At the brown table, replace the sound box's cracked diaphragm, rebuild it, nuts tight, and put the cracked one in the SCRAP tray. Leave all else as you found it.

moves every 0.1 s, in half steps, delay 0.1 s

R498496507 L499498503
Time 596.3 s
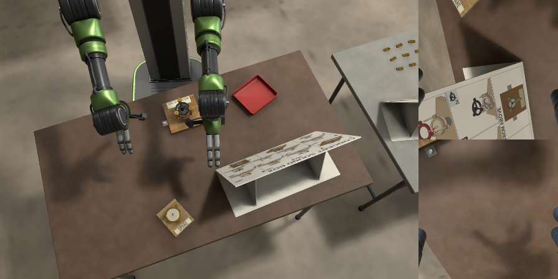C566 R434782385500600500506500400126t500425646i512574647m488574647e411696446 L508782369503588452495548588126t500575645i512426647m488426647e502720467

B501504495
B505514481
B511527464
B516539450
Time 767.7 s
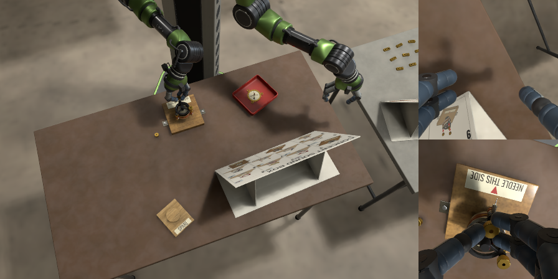C566 R474804431500600500576500565006t500488645i512511647m488511647e431742508 L626796427500600500597500475064t500541645i512460647m488459647e540742484

hold
hold
R498502501
R498506501
R498508501
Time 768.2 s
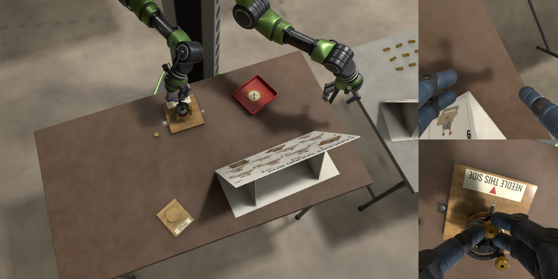C566 R474805431500600500576500565006t500488645i512511647m488511647e431742508 L626796427500600500597500475064t500541645i512460647m488459647e540742484

R499510503
R497510503
R497510503
hold
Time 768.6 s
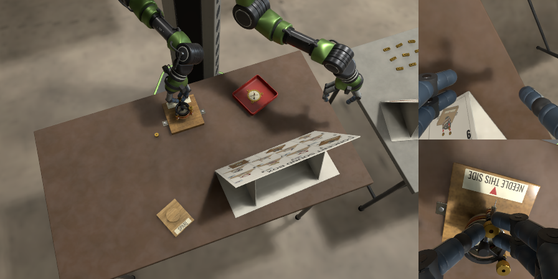C566 R474807431500600500576500565006t500488645i512511647m488511647e431741508 L626796427500600500597500475064t500541645i512460647m488459647e540742484

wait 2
R499498503
hold
Rt500505498i500495498m500495498
Rt500502499i500498499m500498499
Rt500499500i500501500m500501500
Rt500498500i500502500m500502500
Rt500497500i500503500m500503500
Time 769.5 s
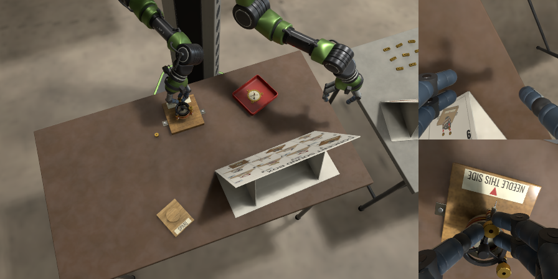C566 R474807431500600500576500565009t500487646i512513647m488512647e431741508 L626796427500600500597500475064t500541645i512460647m488459647e540742484

Rt500496500i500504500m500504500
Rt500495500i500506500m500507500
Rt500496500i500504500m500505500
Rt500497500m500503500
hold
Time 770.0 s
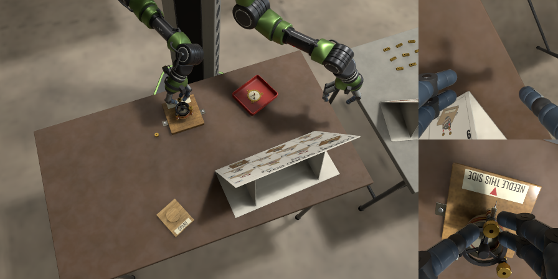C566 R474807431500600500576500565019t500482646i512518647m488518647e431741508 L626796427500600500597500475064t500541645i512460647m488459647e540742484

R499498503
R499490503
R496482501
R490478495
R483480485
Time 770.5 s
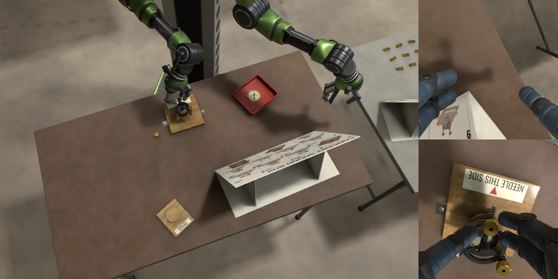C566 R474806431500600500576500565022t500480646i512519647m488519647e431742508 L626796427500600500597500475064t500541645i512460647m488459647e540742484

R469486470
R457492457
R444496442
R432498431
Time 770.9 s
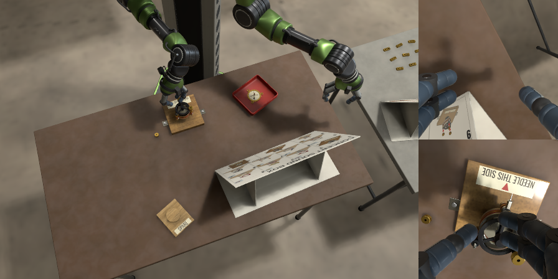C566 R469803426500600500576500565022t500480646i512519647m488519647e430741506 L626796427500600500597500475064t500541645i512460647m488459647e540742484

R428498424
R426500425
R435508433
R445518444
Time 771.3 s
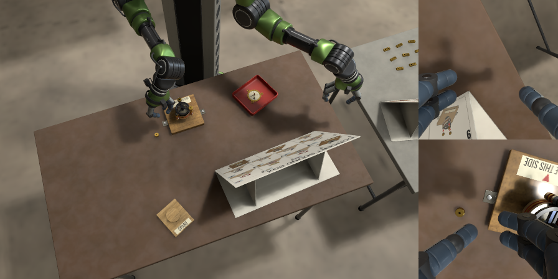C566 R456803411500600500576499565022t500480646i512519647m488519647e429739498 L626796427500600500597500475064t500541645i512460647m488459647e540742484

R461538464
R476554478
R487564493
R495560497
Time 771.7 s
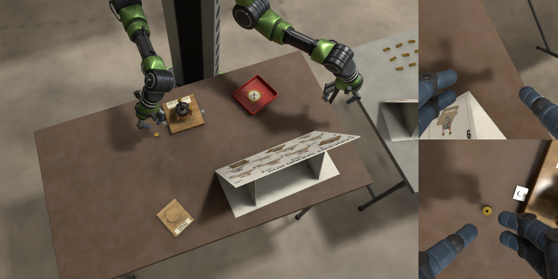C566 R449810405500600500576500565022t500480646i512519647m488519647e429738494 L626796427500600500597500475064t500541645i512460647m488459647e540742484

R499546503
R499532503
R499516503
hold
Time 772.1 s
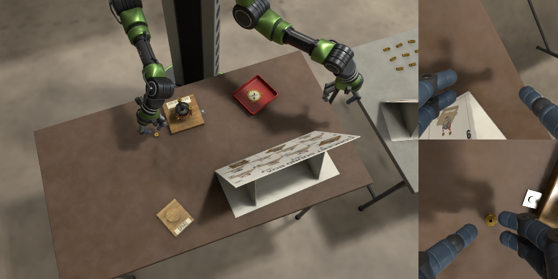C566 R449819404500600500576500565022t500480646i512519647m488519647e430737491 L626796427500600500597500475064t500541645i512460647m488459647e540742484

hold
hold
R500506500
R503514497
R505526494
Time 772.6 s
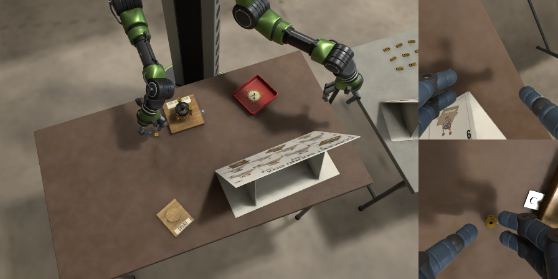C566 R449820404500600500576500565022t500480646i512519647m488519647e431736490 L626796427500600500597500475064t500541645i512460647m488459647e540742484

R506534494
R505534496
R502528499
R498520501
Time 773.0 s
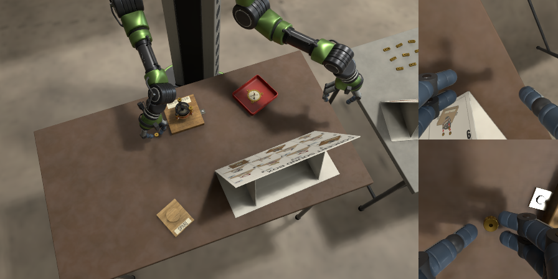C566 R450826403500600500576500565022t500480646i512519647m488519647e433734486 L626797427500600500597500475064t500541645i512460647m488459647e540742484

R499514503
R499508503
hold
hold
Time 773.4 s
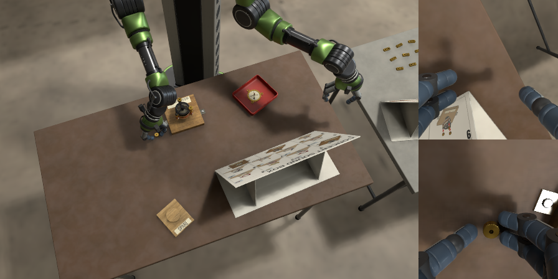C566 R450829403500600500576500565021t500480646i512519647m488519647e433733485 L626796427500600500597500475064t500541645i512460647m488459647e540742484

hold
Rt500504500i500496500m500496500
Rt500505500i500495500m500495500
Rt500505500i500495500m500495500
Rt500505500i500495500m500495500
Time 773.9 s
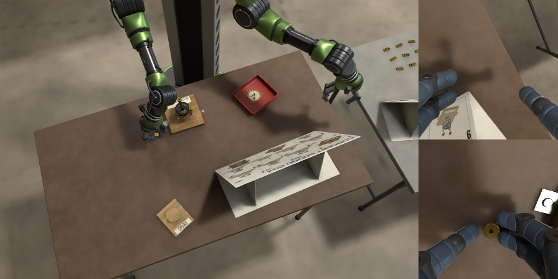C566 R450829402500600500576500565017t500483645i512516647m488516647e433733485 L626797427500600500597500475064t500541645i512460647m488459647e540742484

Rt500505500i500495500m500495500
Rt500505500i500495500m500495500
Rt500500499i500499500m500494500
Rt500503499i500497499m500498499
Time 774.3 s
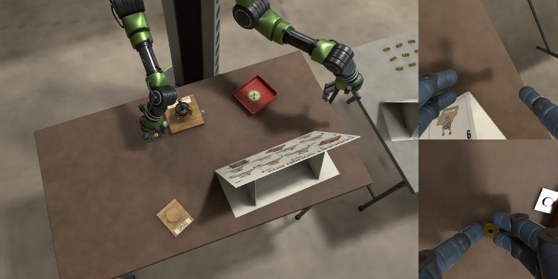C566 R450829402500600500576500565008t500487646i512512647m488512647e433733485 L626796427500600500597500475064t500541645i512460647m488459647e540742484

Rt500506497i500495498m500496498
Rt500509496i500494497m500496497
hold
R497496503t500508497m500495498
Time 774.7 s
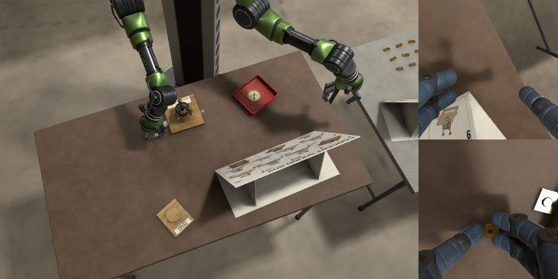C566 R450829402500600500576500565006t500487645i512511647m488510646e433733485 L626797427500600500597500475064t500541645i512460647m488459647e540742484

R497488503t500507498
R499478503
R499470503
R499454503
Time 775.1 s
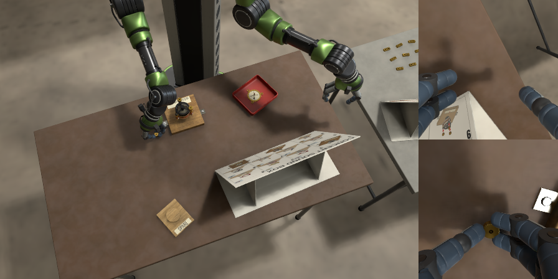C566 R450827402500600500576500565006t500488645i512511646m488511646e433734486 L626796427500600500597500475064t500541645i512460647m488459647e540742484

R499438503
R499420503
R499410504
R509412508
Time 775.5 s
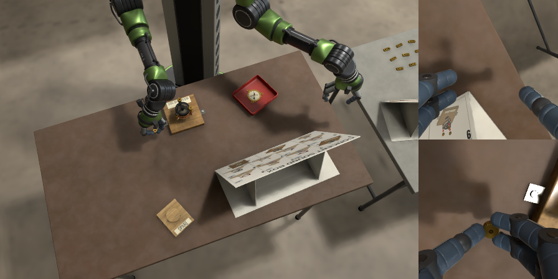C566 R450817403500600500576500565006t500488645i512511646m488511646e431736490 L626796427500600500597500475064t500541645i512460647m488459647e540742484

R520426517
R541450531
R558472543502500499500
R571488551
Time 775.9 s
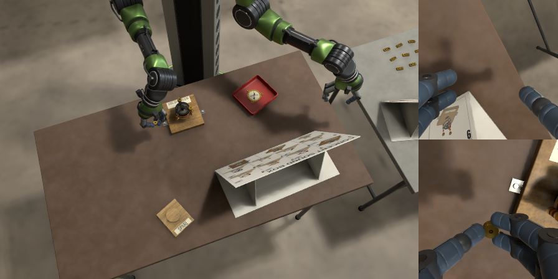C566 R455803406500600500576500565006t500488645i512511646m488511646e431738495 L626796427500600500597500475064t500541645i512460647m488459647e540742484

R573496552
R566500548
R553502540
R534506527
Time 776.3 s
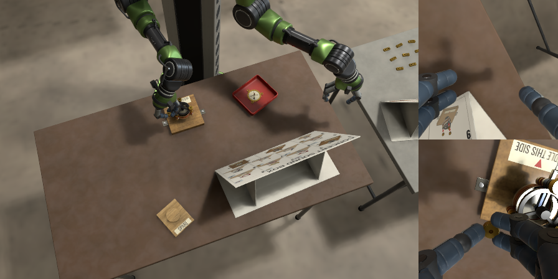C566 R466802413500600500576500565006t500488645i512511646m488511646e434738498 L626796427500600500597500475064t500541645i512460647m488459647e540742484

R519510515
R507508508
R501504504
hold
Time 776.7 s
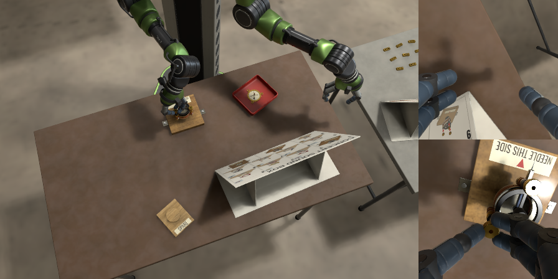C566 R471804417500600500576500564006t500488645i512511646m488511646e435738498 L626796427500600500597500475064t500541645i512460647m488459647e540742484

R499500503
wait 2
R499502503
R499506503
R499508503
